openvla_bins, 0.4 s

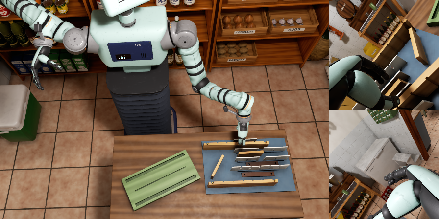R -397 -110 1052, 63 76 -16, -75 65 13, 81, tips 13 -10 103, 18 89 104, 3 90 105. L 353 134 1423, 13 44 89, -2 -89 45, 35, tips 13 -17 104, 18 -64 105, 3 -65 105. Base. Camera 1487, -4 -45 -89

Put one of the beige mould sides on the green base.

128 128 128 128 128 128 255 128 128 128 128 128 128 128 128 128 128 134 138 128 128 128 54 127 139 130 128 123 129 128 129 128 128 128 128
